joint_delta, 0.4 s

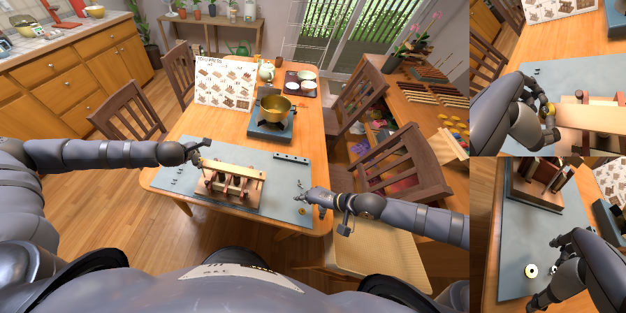R joints 61 79 -108 120 53 -18 6, 356 -272 70, -1 0 -100, 64 76 0, 70, tips 15 -12 123, 16 102 125, 6 44 77, -10 40 66, -21 39 59. L joints 75 55 -101 126 31 -70 110, 477 177 172, 4 -24 -97, -94 -34 5, 12, tips 18 -28 106, 17 -64 108, 6 -45 63, -10 -43 56, -22 -42 51. Torso joints 749. Base. Camera 122 5 701, 59 5 -80, 8 -100 0

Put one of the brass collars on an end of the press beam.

R495494501492495504504484t500511501i499488500m500499497r500500500l500500499 L500500500498502500498498t499500500i500501499m500500500r500500500l501500501
